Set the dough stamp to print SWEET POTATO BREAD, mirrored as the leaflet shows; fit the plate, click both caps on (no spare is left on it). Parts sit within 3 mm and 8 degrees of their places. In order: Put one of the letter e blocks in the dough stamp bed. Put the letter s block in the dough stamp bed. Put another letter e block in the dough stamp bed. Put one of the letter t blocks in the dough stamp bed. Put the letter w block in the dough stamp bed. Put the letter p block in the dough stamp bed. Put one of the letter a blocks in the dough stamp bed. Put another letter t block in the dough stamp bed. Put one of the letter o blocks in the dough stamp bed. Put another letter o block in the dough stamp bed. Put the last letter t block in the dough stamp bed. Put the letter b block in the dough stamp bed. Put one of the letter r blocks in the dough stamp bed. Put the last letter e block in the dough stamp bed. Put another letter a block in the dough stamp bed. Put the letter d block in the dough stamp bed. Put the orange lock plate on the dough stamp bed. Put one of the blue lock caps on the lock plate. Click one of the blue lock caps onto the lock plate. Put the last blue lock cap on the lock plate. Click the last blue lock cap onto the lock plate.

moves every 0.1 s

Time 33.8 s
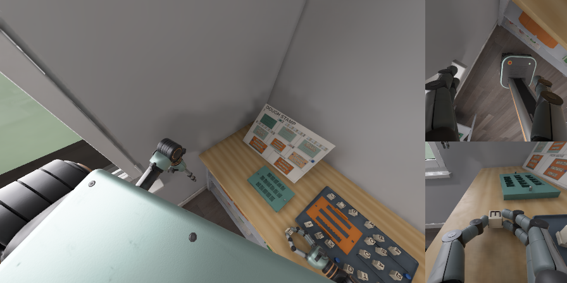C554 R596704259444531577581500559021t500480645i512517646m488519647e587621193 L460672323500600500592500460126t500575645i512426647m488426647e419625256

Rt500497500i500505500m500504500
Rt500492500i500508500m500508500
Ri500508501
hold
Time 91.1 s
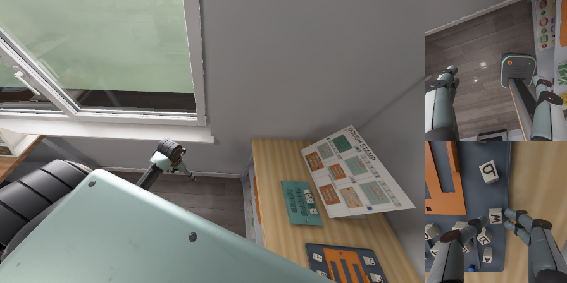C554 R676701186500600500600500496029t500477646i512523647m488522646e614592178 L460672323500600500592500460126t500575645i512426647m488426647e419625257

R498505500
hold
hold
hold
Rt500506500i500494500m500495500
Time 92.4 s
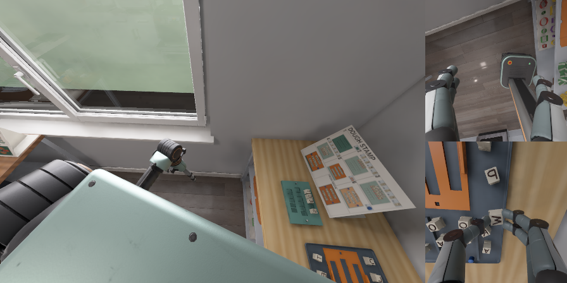C554 R676692188501600500600499503017t500483645i512517646m488518646e617583173 L460672323500600500592500460126t500575645i512426647m488426647e419625257

R485473530500477501500t500508497i500493498m500493498
R480483542500469501500t500509497m500492498
R478492548500464501500t500507498i500495499m500494499 L499500501
R478497548500461500500
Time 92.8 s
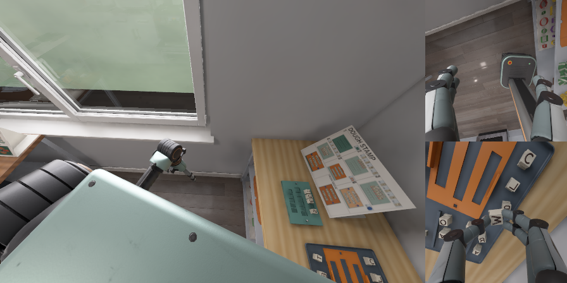C554 R669686203500600500591500541017t500483645i512517646m488517646e623570173 L460672323500600500592500460126t500575645i512426647m488426647e419625257

R479498548500459500500i500494498m500494498
R479498547500457500500
R479499546501457500500
R479499546501456500500i500495498m500495498
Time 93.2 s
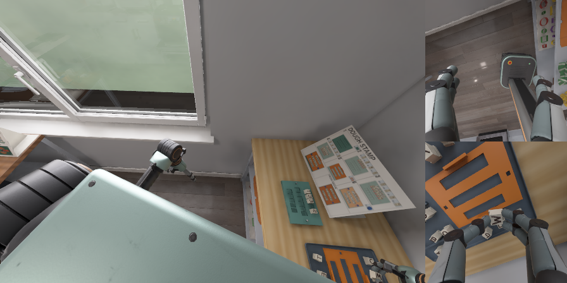C554 R660686225500600500543499590017t500483645i512517646m488517646e620580174 L460672324500600500592500460126t500575645i512426647m488426647e419625257

R480499545500456500500t500506498i500496499
R480499545500456500500
R480499545500456500500
R479499545500455500500
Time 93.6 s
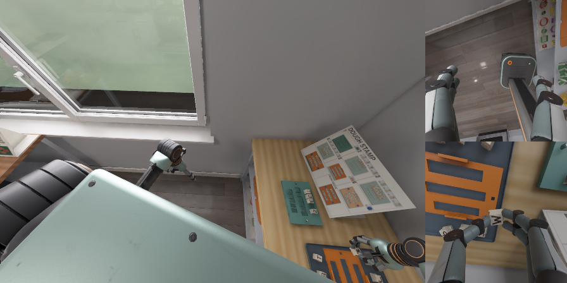C554 R652686244500600500481500598018t500483645i512517646m488518646e613596181 L460672323500600500592500460126t500575645i512426647m488426647e419625257

R479499545500456499500
R479499546500455499500
R479499547500456500500
R479499546500458500500
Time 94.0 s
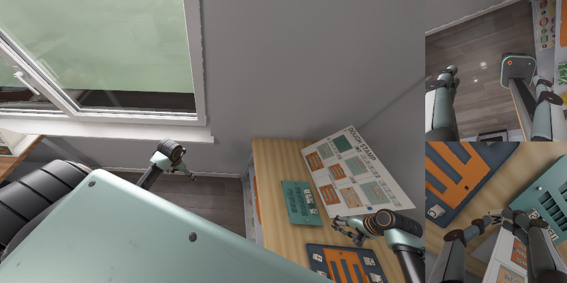C554 R644686264500600500426500567018t500483645i512517646m488518646e605611194 L460672323500600500592500460126t500575645i512426647m488426647e419625256

R479499547500460500500
R479500545500464499500
R482502540500470499500
R484504533500476500500
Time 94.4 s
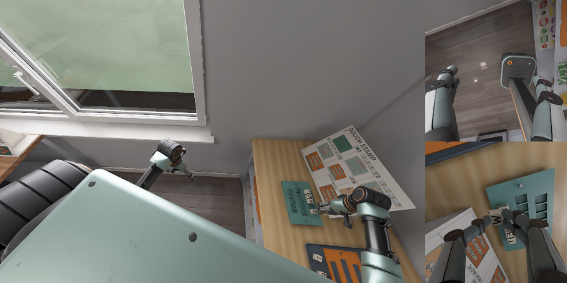C554 R636687282500600500403500524018t500483645i512517646m488518646e597619212 L460672323500600500592500460126t500575645i512426647m488426647e419625256

R488507525500482500500t500505498i500496499m500496499
R492510517500487500500t500504499i500497499
R496510509500492499500
R498507503500496499500
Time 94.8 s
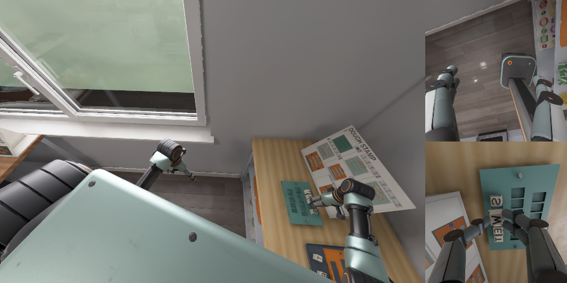C554 R633691289501600499400501508018t500482646i512517647m488518646e592621221 L460672323500600500592500460126t500575645i512426647m488426647e419625256

hold
R499499500501500500500
hold
R500499499i500498499m500497499
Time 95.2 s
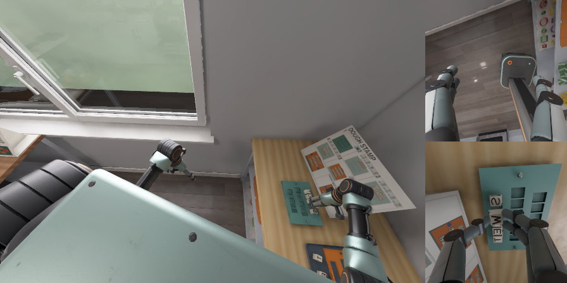C554 R633692289501600500400501507018t500482646i512517646m488518646e592621222 L460672323500600500592500460126t500575645i512426647m488426647e419625256

R500501500499501500500
R500505501496504502500
R499509502495505502500
R499512501497503501500
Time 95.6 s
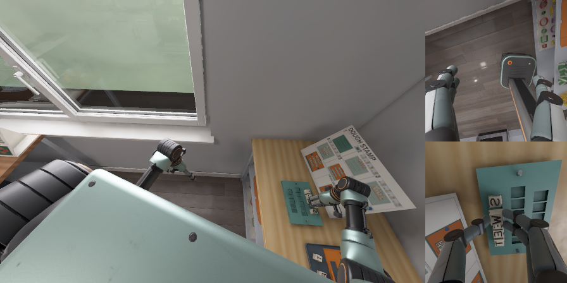C554 R633695290498600495401499512018t500482646i512518646m488518646e592621226 L460672323500600500592500460126t500575645i512426647m488426647e419625256

R499513500i500497500m500496499
R500511499
R500508499
R499506499i500497499
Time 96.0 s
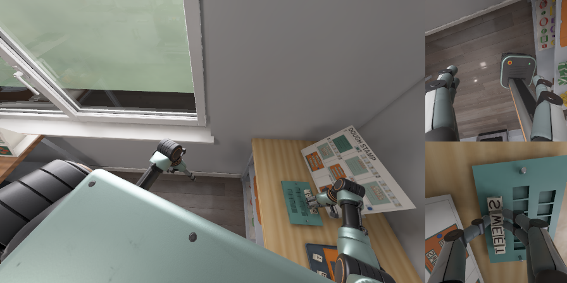C554 R633699290498600495401499512018t500483646i512518647m488518646e591620229 L460672323500600500592500460126t500575645i512426647m488426647e419625256

Rt500503499
R500501499m500497499
Ri500498499
hold
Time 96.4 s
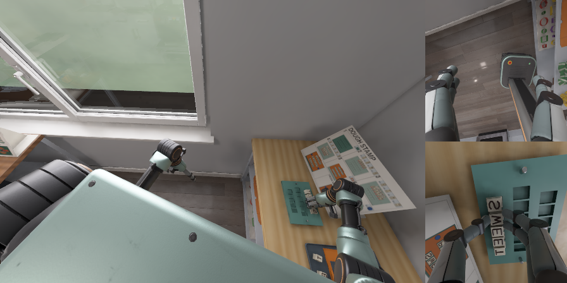C554 R633700290498600495401499512019t500482646i512518647m488518646e591620229 L460672323500600500592500460126t500575645i512426647m488426647e419625256

Rt500504499m500496499
Rt500502499m500498499
Rt500501500i500499500m500499500
Rt500499500i500501500m500501500
Rt500497500i500503500m500503500
Rt500496500i500504500m500504500
Rt500496500i500504500m500504500
Rt500496500m500502500
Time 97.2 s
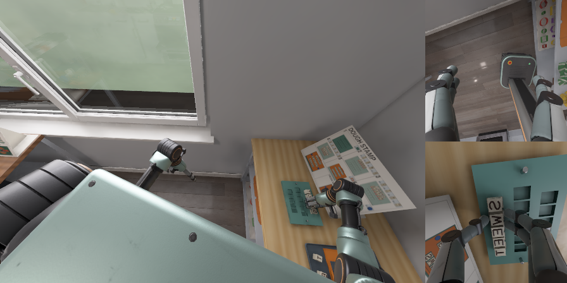C554 R633700289498600495401499512027t500478646i512522647m488522646e591620229 L460672323500600500592500460126t500575645i512426647m488426647e419625256

Ri500501500
R499496499
R499490499
R501481497500501500500
